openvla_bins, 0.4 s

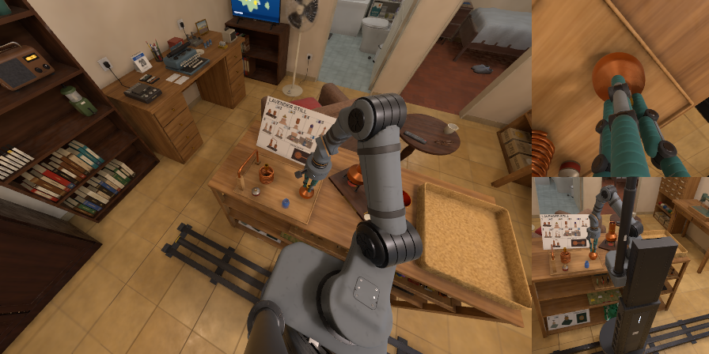R 212 47 873, -1 53 85, 90 37 -22, 23. Base. Camera 1660, 0 -53 -85

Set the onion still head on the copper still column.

131 115 109 128 128 128 23 128 128 128
